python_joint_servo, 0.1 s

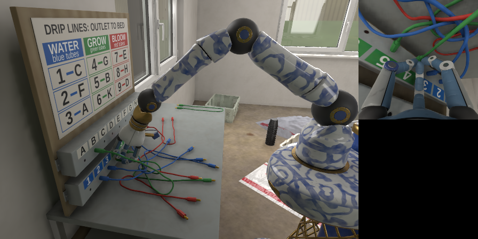R joints 25 50 14 84 -33 23 -70, 686 -192 74, 43 -17 -89, 21 97 -9, 2, tips 0 -8 144, 13 9 146, 3 2 138. Torso joints 513. Base. Camera 608 530 529, -16 -90 -40, -98 18 0
arm.servo_j([0.439, 0.867, 0.243, 1.460, -0.569, 0.397, -1.227])
arm.gripper.move(0.002)
arm.move_thumb(0.000, -0.008, 0.144)
arm.move_index(0.013, 0.009, 0.146)
arm.move_middle(0.003, 0.002, 0.138)
torso.move(0.513)
base.move(0.000, 0.000, 0.000)

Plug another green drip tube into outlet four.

arm.servo_j([0.431, 0.867, 0.230, 1.472, -0.575, 0.371, -1.216])
arm.gripper.move(0.000)
arm.move_thumb(0.000, -0.003, 0.141)
arm.move_index(-0.001, -0.001, 0.137)
arm.move_middle(0.001, -0.001, 0.138)
